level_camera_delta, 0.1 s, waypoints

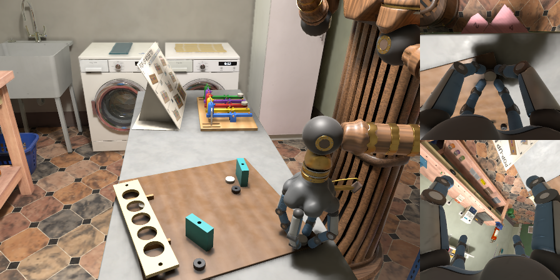R -200 -3 1272, -55 82 -17, 26 -3 -97, 195, tips 0 -110 179, 109 0 179, 0 109 179, -109 0 179. L 245 586 613, 0 100 0, 78 0 -63, 34, tips 0 27 178, 27 0 179, 0 -27 178, -27 0 179. Base. Camera 611, 1 46 89, 100 -3 0

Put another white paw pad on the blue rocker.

R500500499501500499500m500500500r500500500 L500502500500500501493t500496498i493500497m500507497r507500497 B500500500
